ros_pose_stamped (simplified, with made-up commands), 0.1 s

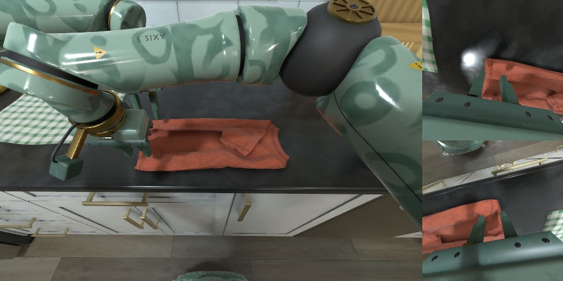R 403 164 218, 21 0 -98, 0 100 0, 33. L 527 171 219, -18 0 -98, 0 -100 0, 33. Base. Head 0 50. Camera 192 0 508, 64 0 -77, 0 -100 0
right_pose: {position: {x: 0.4029, y: 0.1644, z: 0.2182}, orientation: {x: -0.001, y: 0.995, z: -0.001, w: 0.105}}
right_gripper: {position: 0.0328}
left_pose: {position: {x: 0.5272, y: 0.1706, z: 0.2191}, orientation: {x: 0.996, y: 0.001, z: -0.089, w: 0.001}}
left_gripper: {position: 0.0327}
base: {forward: 0.0000, left: 0.0000, turn_left: 0.000}
head: {pan: 0.000, tilt: 0.873}

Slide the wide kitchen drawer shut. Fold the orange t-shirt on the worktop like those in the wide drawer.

right_pose: {position: {x: 0.4028, y: 0.1636, z: 0.2158}, orientation: {x: -0.001, y: 0.994, z: 0.000, w: 0.105}}
left_pose: {position: {x: 0.5274, y: 0.1702, z: 0.2166}, orientation: {x: 0.996, y: 0.001, z: -0.089, w: 0.001}}
base: {forward: 0.0002, left: 0.0000, turn_left: 0.000}
